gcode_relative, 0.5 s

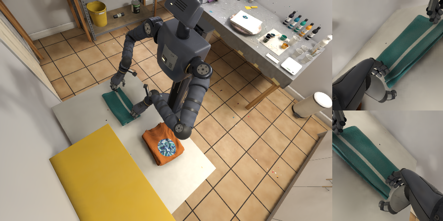R 398 -184 40, 0 0 -100, 98 20 0, 53, tips 15 12 124, 21 80 125, 4 80 125, -13 81 121, -28 83 110. L 395 69 40, 0 0 -100, -98 21 0, 52, tips 15 -13 125, 21 -80 125, 4 -80 125, -12 -81 122, -28 -83 109. Base. Camera 633 491 1040, -37 -28 -89, -78 61 13

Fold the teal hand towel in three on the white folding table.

T1 G91 G1 X-1.2 Y0.1 Z29.6 A0.0 B0.0 C1.5 S52.7
T2 G91 G1 X2.8 Y-0.2 Z28.6 A0.0 B0.0 C-1.8 S52.1
